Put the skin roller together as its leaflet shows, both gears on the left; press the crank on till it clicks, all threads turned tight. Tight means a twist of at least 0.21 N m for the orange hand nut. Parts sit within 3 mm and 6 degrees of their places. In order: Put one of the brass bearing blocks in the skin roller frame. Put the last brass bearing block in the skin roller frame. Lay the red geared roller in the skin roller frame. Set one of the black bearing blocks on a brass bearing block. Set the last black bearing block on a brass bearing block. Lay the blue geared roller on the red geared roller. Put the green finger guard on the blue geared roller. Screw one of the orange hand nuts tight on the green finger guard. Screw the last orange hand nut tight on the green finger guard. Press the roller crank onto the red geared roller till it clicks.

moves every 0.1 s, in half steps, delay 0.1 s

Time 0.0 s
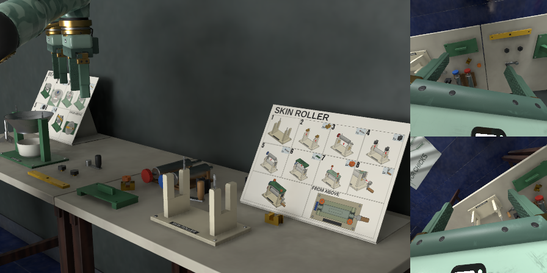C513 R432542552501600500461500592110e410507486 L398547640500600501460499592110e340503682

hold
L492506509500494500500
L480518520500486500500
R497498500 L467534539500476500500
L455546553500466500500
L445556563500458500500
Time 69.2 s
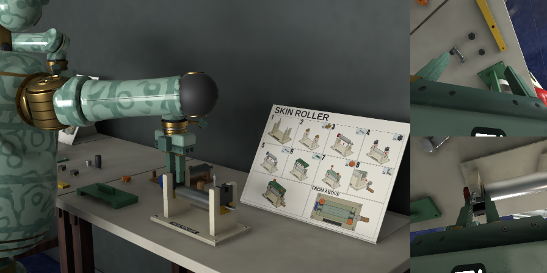C513 R483606592501600501570499429023e497539523 L382578691500600500400500500110e309524695

hold
R500502500500500500516
hold
hold
R499498498
R499486498
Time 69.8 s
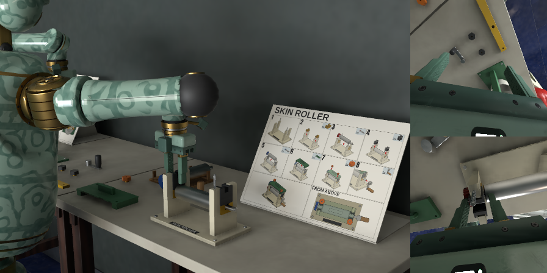C513 R483607592501600500570499429039e498539523 L382578691500600500400500500110e309524695

R500466500e497478500
R500454500
R500452500
R499464498
hold
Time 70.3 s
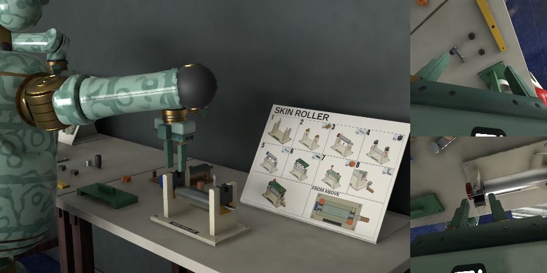C513 R483597592501600501570500429039e497535522 L382578691500600500400500500110e309524695

hold
R500500500
hold
hold
R502478503500500500523
R507456512
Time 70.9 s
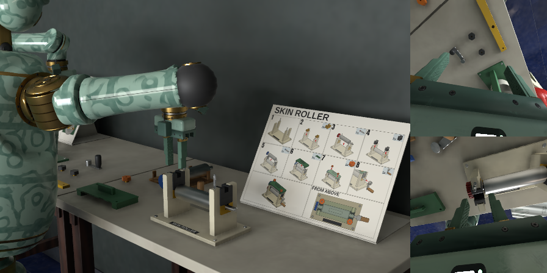C513 R483596592501600500570500429039e497534522 L382578691500600500400500500110e309524695

R514448540
R522456570
R524480595498500501500
R522504610
R516524614
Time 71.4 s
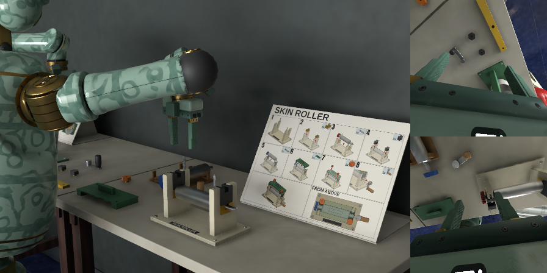C513 R488587608500600500570500429062e497528535 L382578691500600500400500500110e309524695

R510534617
R505540616
R501546614
R497554609
R495558603
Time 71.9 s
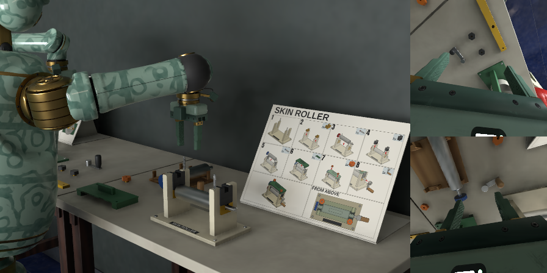C513 R490596639500600499570499429062e493533565 L382578691500600500400500500110e309524695

R495560591
R494556573
R495546552
R499534534
R501520517
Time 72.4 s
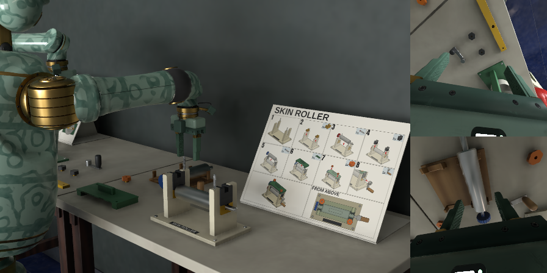C513 R489610659500600499570499429062e482543588 L382578691500600500400500500110e309524695

hold
hold
hold
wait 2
R502500499
hold
